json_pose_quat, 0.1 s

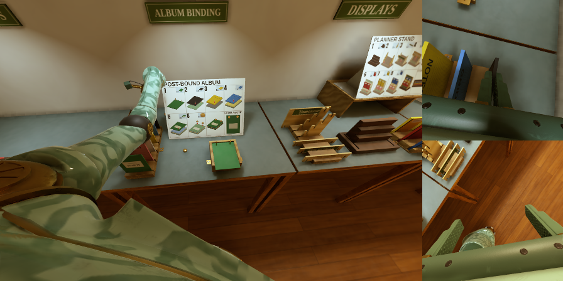R 305 -433 421, 42 -10 -90, -21 -98 1, 110. L 480 611 146, -31 50 -81, 85 52 0, 5. Base. Head 26 49. Camera 112 34 591, 59 28 -75, 43 -90 0
{"right": {"position": [0.305, -0.433, 0.421], "rotation": [0.027, 0.970, -0.100, 0.221], "gripper": 0.110}, "left": {"position": [0.480, 0.611, 0.146], "rotation": [0.269, -0.465, -0.830, -0.150], "gripper": 0.005}, "base": [0.000, 0.000, 0.000], "head": [0.446, 0.851]}

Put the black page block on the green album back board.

{"left": {"position": [0.480, 0.611, 0.162], "gripper": 0.000}, "head": [0.444, 0.850]}
